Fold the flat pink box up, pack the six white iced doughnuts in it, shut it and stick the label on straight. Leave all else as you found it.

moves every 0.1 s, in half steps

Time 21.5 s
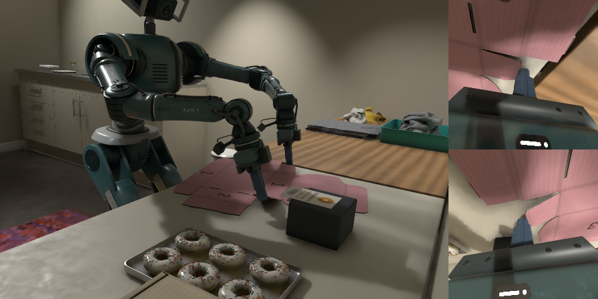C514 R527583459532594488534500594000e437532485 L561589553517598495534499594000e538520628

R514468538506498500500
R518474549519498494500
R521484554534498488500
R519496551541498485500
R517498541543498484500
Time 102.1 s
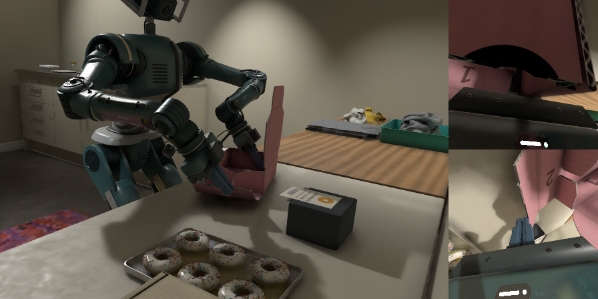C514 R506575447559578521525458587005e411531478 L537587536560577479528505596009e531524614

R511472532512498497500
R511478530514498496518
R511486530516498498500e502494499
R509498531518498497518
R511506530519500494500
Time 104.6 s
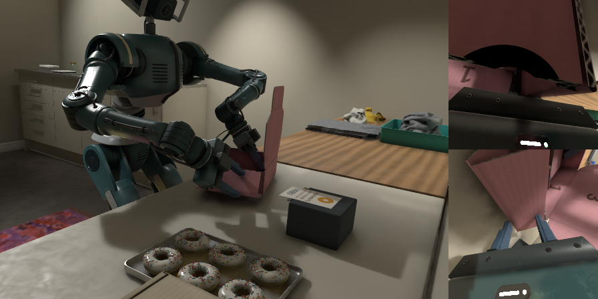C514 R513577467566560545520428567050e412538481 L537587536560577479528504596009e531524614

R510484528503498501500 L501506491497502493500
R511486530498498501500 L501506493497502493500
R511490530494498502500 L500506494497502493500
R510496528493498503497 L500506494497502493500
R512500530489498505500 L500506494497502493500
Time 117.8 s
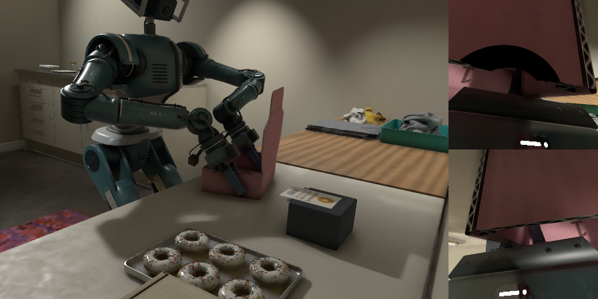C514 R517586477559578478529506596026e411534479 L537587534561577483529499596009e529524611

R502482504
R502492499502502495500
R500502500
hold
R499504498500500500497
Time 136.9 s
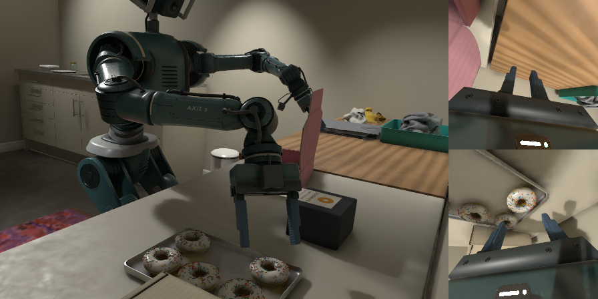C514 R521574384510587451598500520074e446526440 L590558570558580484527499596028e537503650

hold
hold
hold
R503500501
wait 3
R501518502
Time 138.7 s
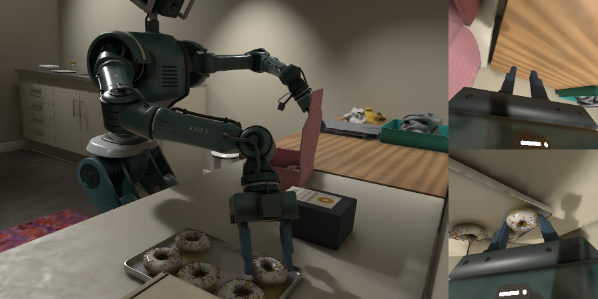C514 R522587385510587451598500520057e448531442 L590558570558580484527499596028e537503650

hold
hold
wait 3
R497500499
hold
hold
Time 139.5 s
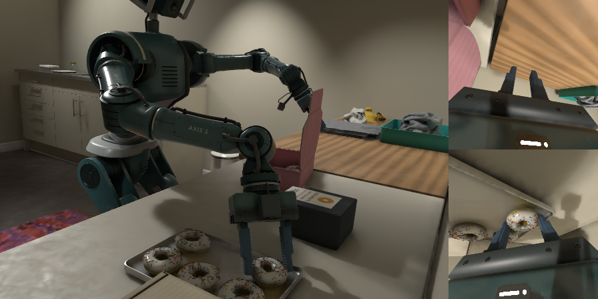C514 R521587385510587451598500520057e448531442 L590558570558580484527499596028e537503650

hold
R500474500e498484494
R500448506e490476491
R497430529500498500500e477474486
R495428561501494502500e463476485
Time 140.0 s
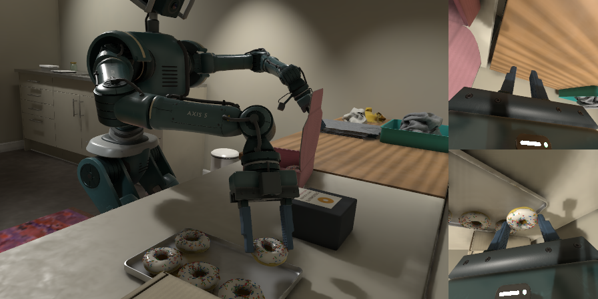C514 R521578387510587451598500521057e445527440 L590558570558580484527499596028e537503650

R497436592501492502500e460480487
R500448615501492502500e466486491
R501462627503492501500
R507466631503492501500
R510472632503492501500
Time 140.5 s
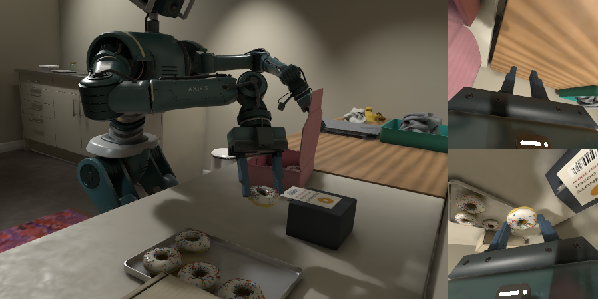C514 R522564419514587453596500529057e439524438 L590558570558580484527499596028e538503650

R514476633501492502500
R519480633501492502500
R523484633503492501500e557504517
R528488634503492501500e566504522
R529492631503492501500e574494527
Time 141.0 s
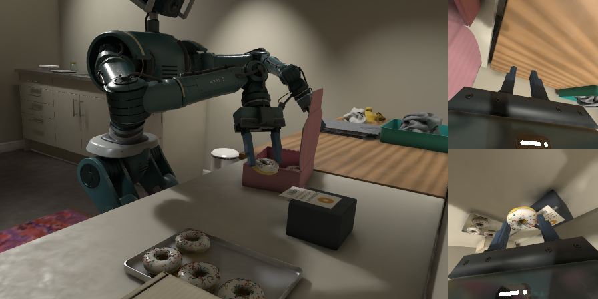C514 R527559454517588455593500536057e451525442 L590558570558580484527499596028e538503650

R533496631503492501500e580478531
R538498627500492500500e588456539
R542504626500492500500e592440548
R547508623503494501500e589438556
R555512620503494501500e588450570
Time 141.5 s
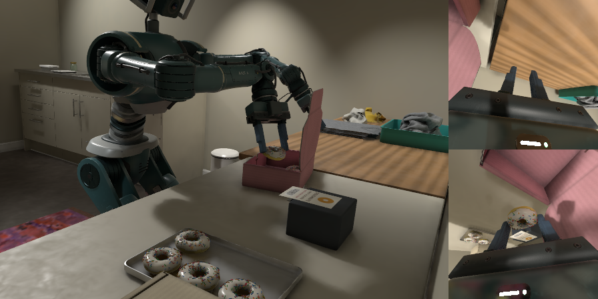C514 R537560488520588457591500542057e473514454 L590558570558580484527499596028e537503650

R559516616502492499500e584478582
R566522611502492499500e576502589
R568526601502492499500
R563526582500492500500
R549522560500494500500
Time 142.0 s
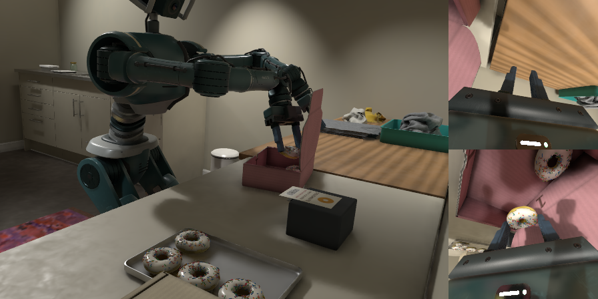C514 R553566514522588458588501547057e492513477 L590558570558580484527499596028e537503650

R528512530502496499500
R510504509
hold
hold
R503526501
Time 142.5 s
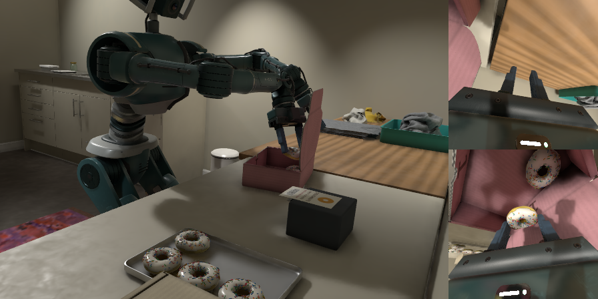C514 R556567516523588459587500549057e494515481 L590558570558580484528499596028e537503650

R504552500
R504566500e502528510
R507562501
R503552503
R502542499
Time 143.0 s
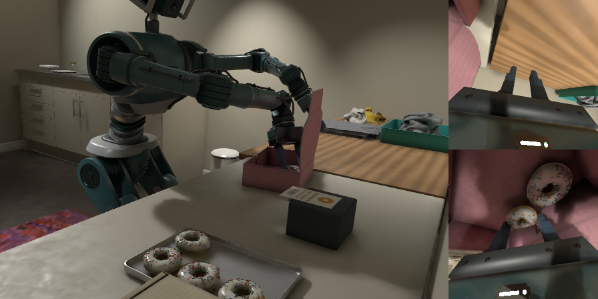C514 R557582517523588459587500549057e494522483 L590558570558580484527499596028e537503650

R502534499
R500530500500500500511
R500518500
hold
hold
hold
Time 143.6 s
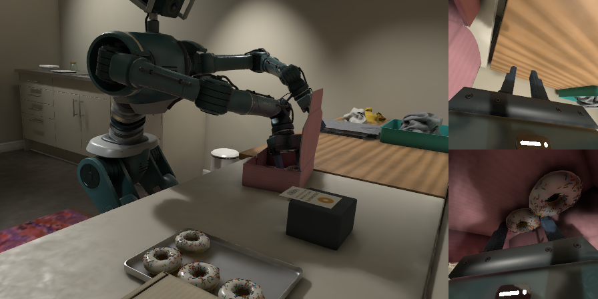C514 R557587516523588459587500549068e494525484 L590558570558580484527499596028e537503650

hold
R500478500
R500454500
R500430500e503462492
R496418495e501452487
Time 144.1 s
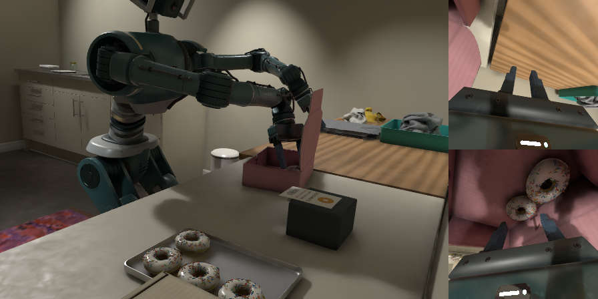C514 R557577516523588459587500549068e494521483 L590558570558580484527499596028e537503650

R475422471500502500500
R451438440500504500500
R434464410498506501500
R427486394498508501503e431490403
R429496387500508500500e422494407
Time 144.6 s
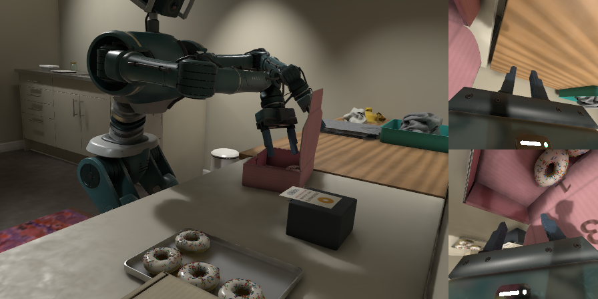C514 R545565499522588458589500545071e484514465 L590558570558580484528499596028e537503650

R433496381500508500500e414492413
R440498378498508501500e408490421
R446496375498510501500
R452494375500510500500
R458496374500508500503
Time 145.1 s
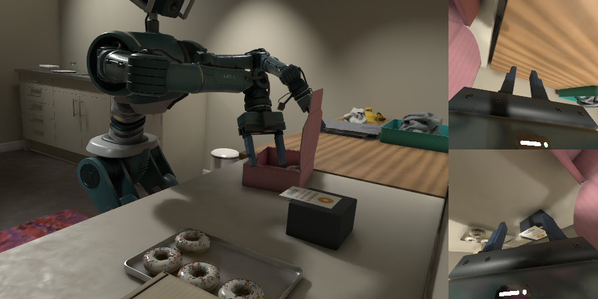C514 R529564464519588456593499538071e460512445 L590558570558580484528499596028e537503650

R463498370498508501500
R467500369498508501500e423492472
R469500370500508500500e431492479
R474502370500508500500e442498485
R476506369499508498500e452500490
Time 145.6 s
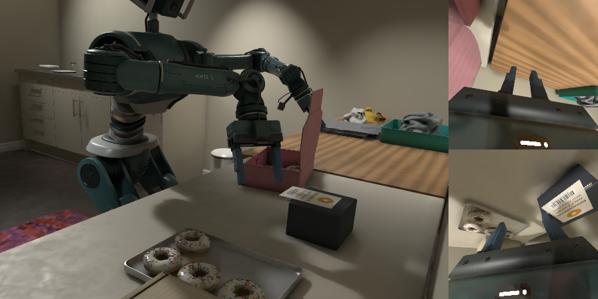C514 R521564429515588454595500531074e441511437 L590558570558580484528499596028e537503650

R475510367497508499500
R475510367497508499500
R477514368497506499500
R478518370497506499500
R476522371499508498500e509502501
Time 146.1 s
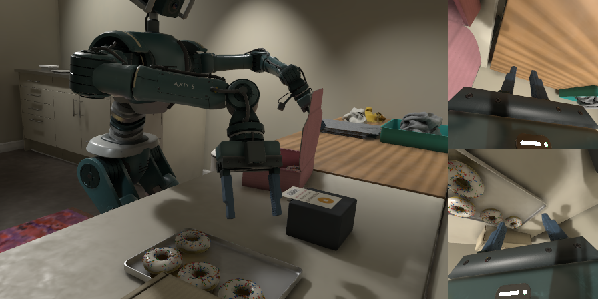C514 R515568394512587452597500525074e434513436 L590558570558580484528499596028e537503650

R477524373499508498500
R477522377497506499500
R480524400498504501500
R486518426497504499500
R495510461
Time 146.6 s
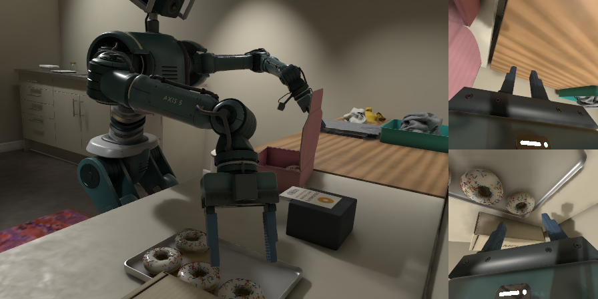C514 R510574369510587451598500520074e442516438 L590558570558580484528499596028e537503650

hold
hold
hold
hold
hold
R501518497
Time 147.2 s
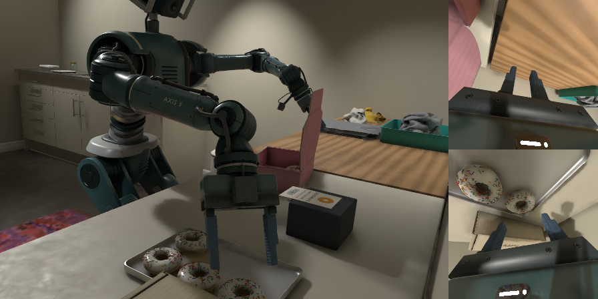C514 R510574368510586451598500520074e443516438 L590558570558580484527499596028e537503650

R500536496
R501544497
R502540499
R500536500
R500532500500500500496
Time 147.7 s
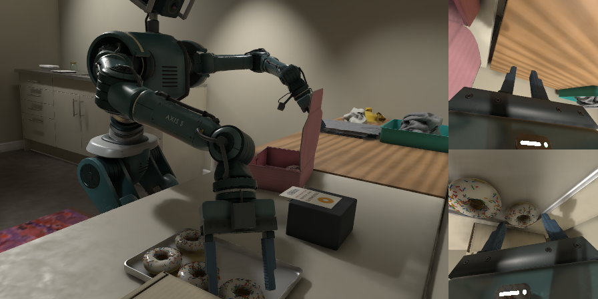C514 R510585367510586451598500520074e446520439 L590558570558580484528499596028e537503650

R500520500
R500510500500500500486
R501504497
R501502497
hold
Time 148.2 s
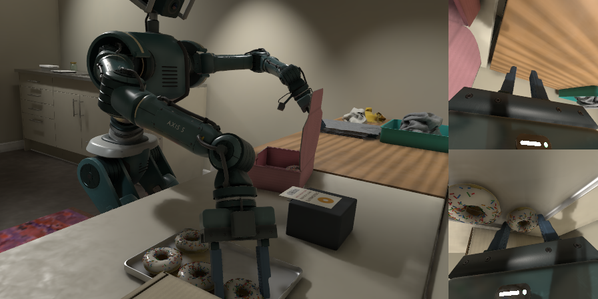C514 R510587367510587451598500520057e447522440 L590558570558580484527499596028e537503650

hold
R500474500
R500448506
R508434534500498500500e466462486
R515438567503496501500e457462485
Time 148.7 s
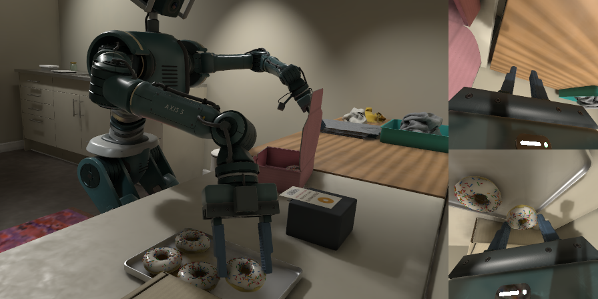C514 R511577371511586451598500521057e443518438 L590558570558580484527499596028e538503650

R522452599503496501500e454470489
R525468622503496501500e462482492
R527472632501496502500e479488496
R525476633501496502500e488490498
R525478633503496501500e500490500
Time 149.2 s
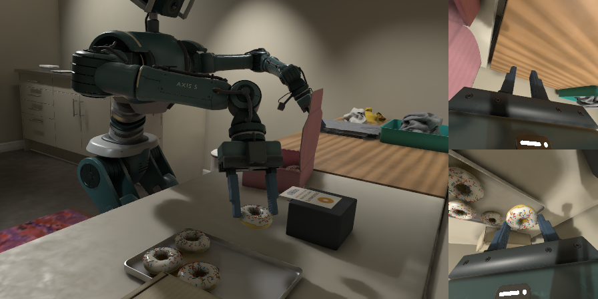C514 R517568403512587452597500525057e435512436 L590558570558580484527499596028e538503650

R525482633503496501500e516492502
R528482634503496501500e530492505
R528484634503496501500
R528486634503496501500
R529490631501496502500
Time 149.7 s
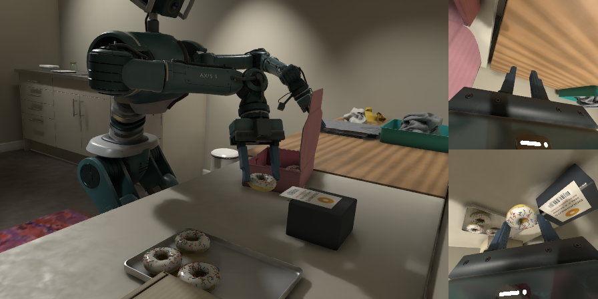C514 R523563434514587453596500528057e443511438 L590558570558580484527499596028e538503650

R531490632501496502500e569498521
R533492631501494502500e580496530
R535494631e585494536
R539500629502496499500
R546504626502494499500
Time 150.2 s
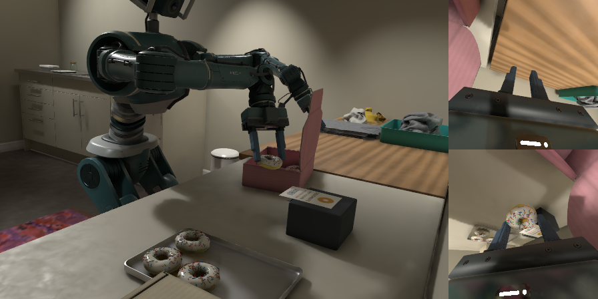C514 R533562472516588454595500532057e464510447 L590558570558580484527499596028e537503650

R552508624503494501500
R559512616501494502500e592508579
R564518606500494500500e582508583
R561522583502494499500e562506571
R550520557
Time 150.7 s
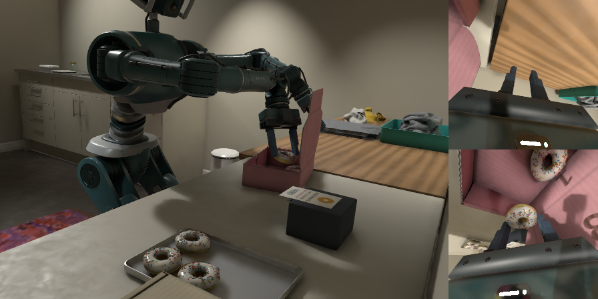C514 R547566499517588456593501537057e486513467 L590558570558580484527499596028e538503650

R529510529
hold
hold
hold
R500500500500498500500
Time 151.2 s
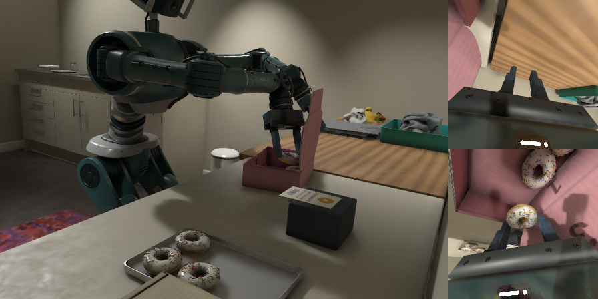C514 R550567502517588457593500537057e488514471 L590558570558580484528499596028e538503650

R500504500
R500526496
R499552492
R498564490
R499562492
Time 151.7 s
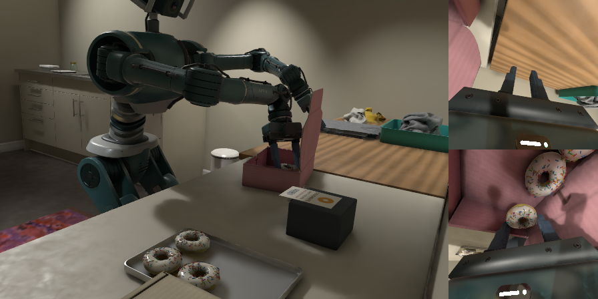C514 R549577500517588457593500538057e488518470 L590558570558580484527499596028e538503650

R498550494
R499540498
R501534497
R500532500500500500511
R500518500
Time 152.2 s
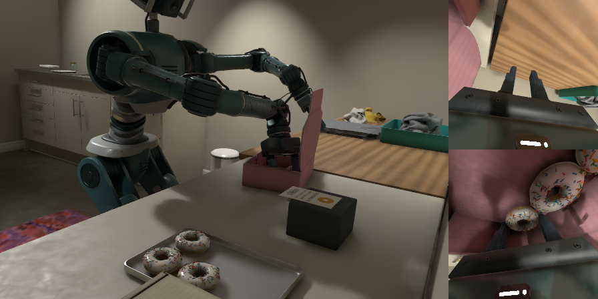C514 R549587500517588457593500538066e487524471 L590558570558580484527499596028e538503650

Re503496501
hold
hold
R500500500
hold
hold
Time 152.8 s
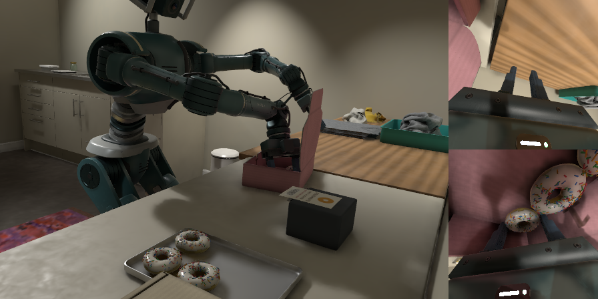C514 R549587500518588457593500538068e487524471 L590558570558580484528499596028e537503650

R500480500
R500456500
R500428500
R496418495
R481424469502490504500e474454459
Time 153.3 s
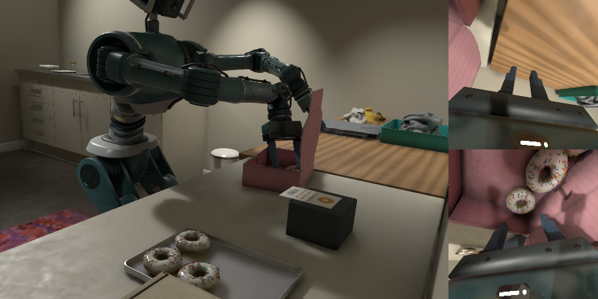C514 R549572499518588457592500539068e487518469 L590558570558580484527499596028e537503650

R459446439504478509500
R440474413507468512500
R430498399507464512503
R427510394507462512500e384496414
R427512394508460514500e378494427
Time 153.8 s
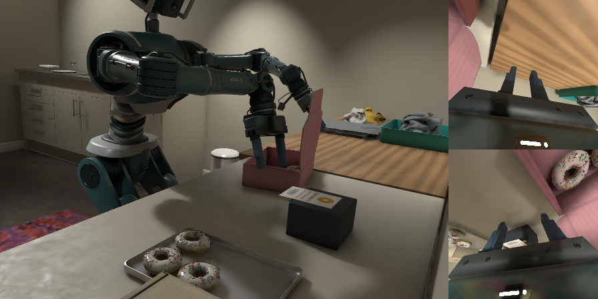C514 R533568474520592468576506565071e465513447 L590558570558580484528499596028e537503650

R427512394508460514500e375492440
R427510392508462514500e379494455
R427508392508462514500
R427510392508460514500
R427512392505460513500
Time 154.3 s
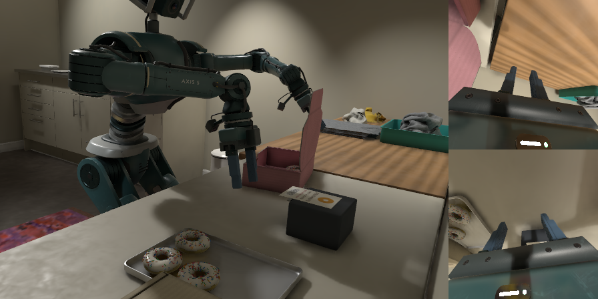C514 R515571448518596480550508586071e434512436 L590558570558580484528499596028e537503650

R427508392505460513503
R427508392505460513500
R427510392508460514500
R427510392508460514500
R427508392505460513500e470494502
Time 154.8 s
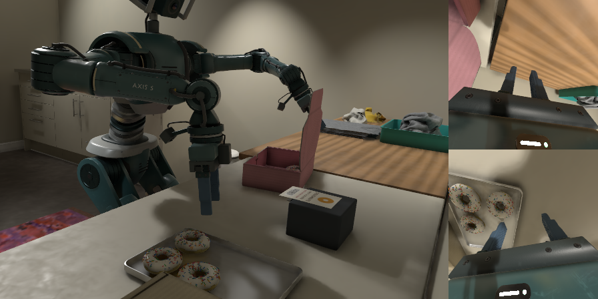C514 R494573416510599493512505599074e416512436 L590558570558580484528499596028e537503650

R426508395505462513500e483492501
R429508397505462513500
R432508400505464511500
R440506413504468509500
R462504446500480506500
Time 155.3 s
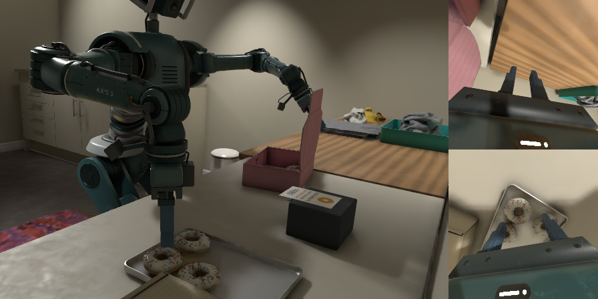C514 R477575391501600501482500598074e416512436 L590558570558580484527499596028e538503650

R488502481500490504500
hold
hold
R497518493
R492534486
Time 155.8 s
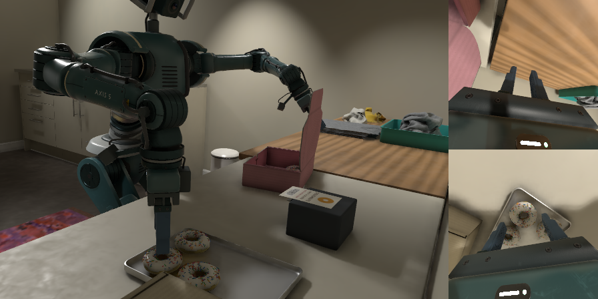C514 R476578390500600500479500598074e417512436 L590558570558580484527499596028e537503650

R493542488
R495540493
R499538498
R499532498499500498496
R500522500
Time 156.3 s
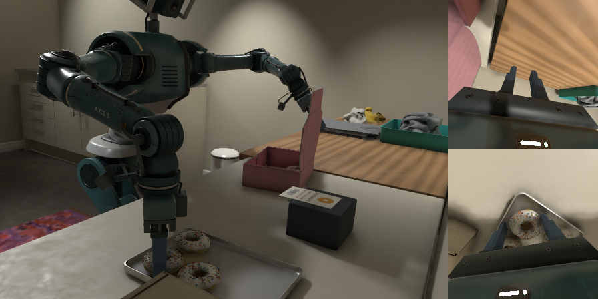C514 R475587388501600500479500598070e419515436 L590558570558580484528499596028e537503650

R498512501500502500487
R500512500
R501512502
hold
hold
R500484504
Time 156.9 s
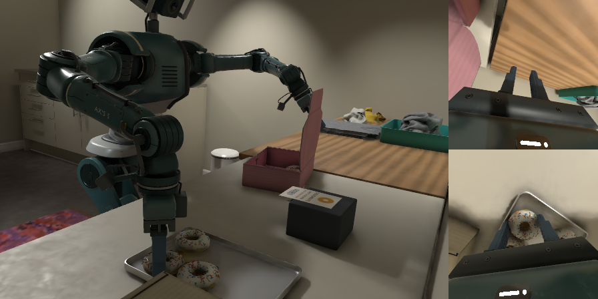C514 R476587388501600499480502598057e419515436 L590558570558580484528499596028e538503650

R503458512503498501500
R519438540
R537438573502498499500
R551452602502496499500
R558466617503496501500e499488498
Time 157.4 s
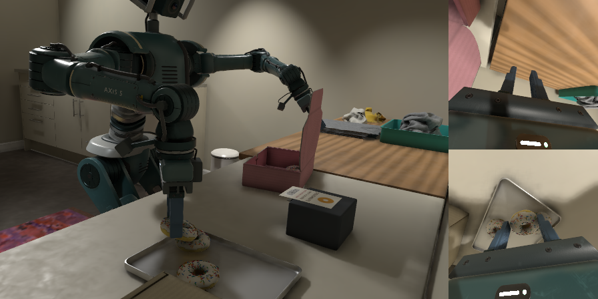C514 R481575399501600499479501598057e415512436 L590558570558580484527499596028e537503650

R559474625503496501500e510490498
R560478627502496499500e520492496
R559480629502494499500e532496498
R559480629e544496497
R559482629502496499500e558496498
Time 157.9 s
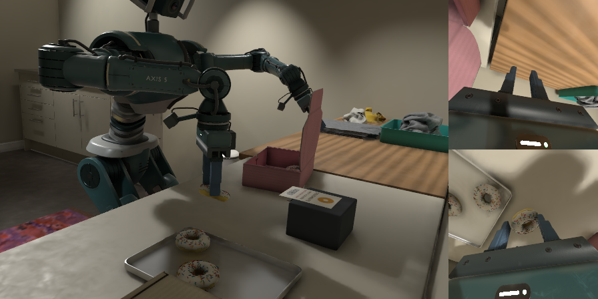C514 R497568435501600500475500597057e421510435 L590558570558580484527499596028e537503650

R558486628502496499500e567496500
R558488628502494499500e578496506
R558488628e589498510
R558490628500496500500e594496517
R558494628500496500500e602492527
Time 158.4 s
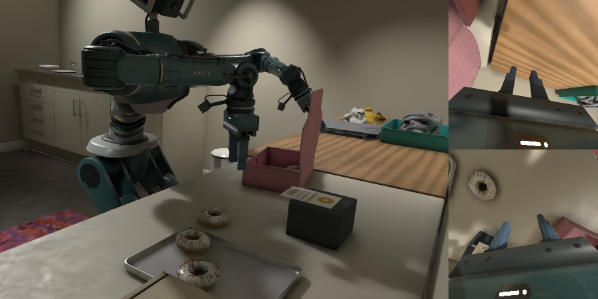C514 R512565469502600500471500596057e443509438 L590558570558580484527499596028e538503650

R560496627502494499500
R560498627
R561502624502496499500
R563504625499496498500
R565504625499494498500e599500576
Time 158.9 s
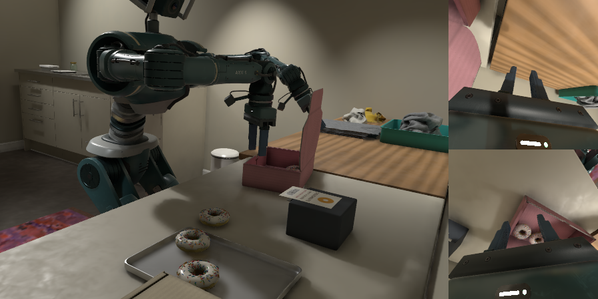C514 R528565503502600501467500594057e471509452 L590558570558580484527499596028e537503650

R565508625501494497500e592498585
R566512622501496497500e585504594
R566514616501496497500e577508600
R555512596e559506590
R543508571499496498500
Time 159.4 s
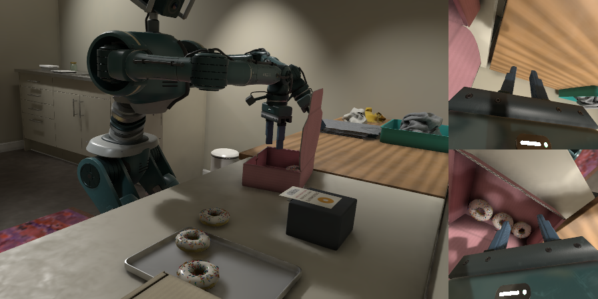C514 R544567534503600501463500593057e492510476 L591558570558580484527499596028e538503650

R524506537
R510502513
R502500499502500499500
hold
R500504500
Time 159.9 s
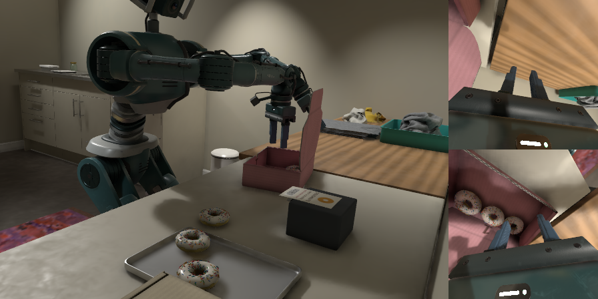C514 R547568539503600501462500593057e495510482 L590558570558580484528499596028e537503650

R502526504
R501552508
R502564510
R502562510
R500552506
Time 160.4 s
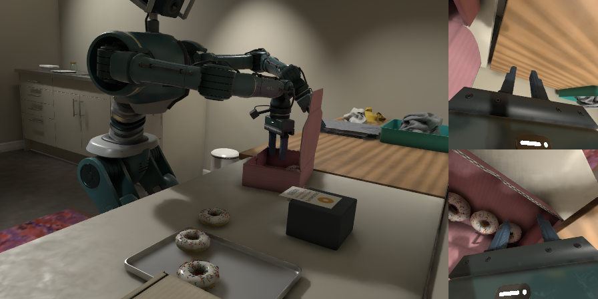C514 R547578541503600501462500593057e495517484 L590558570558580484527499596028e537503650

R500540504
R501534502
R500530500500500500511
R500520500
hold
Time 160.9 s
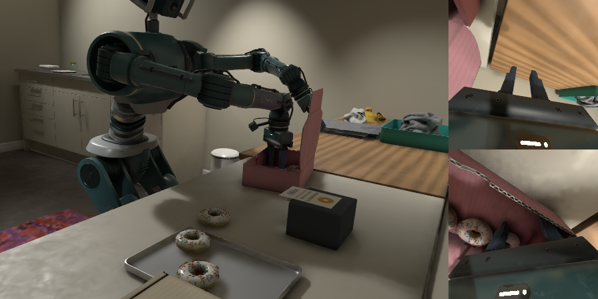C514 R547589541503600501462500593067e495522485 L590558570558580484527499596028e537503650

hold
hold
hold
R500478500e500480496
R500452500
R499422498
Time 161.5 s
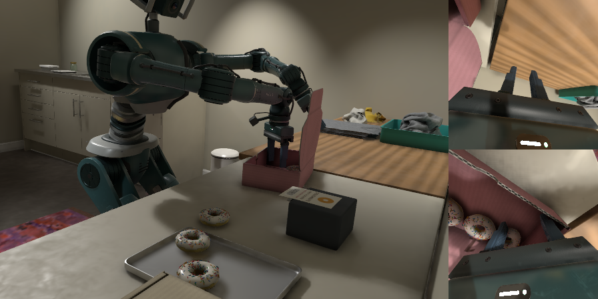C514 R547584541503600501462500593068e495518485 L590558570558580484527499596028e537503650

R496410491500502500500
R485418454499514498500
R468442414498526496503e460464419
R459468381496534495500e438474398
R454486370495538493500e427488398
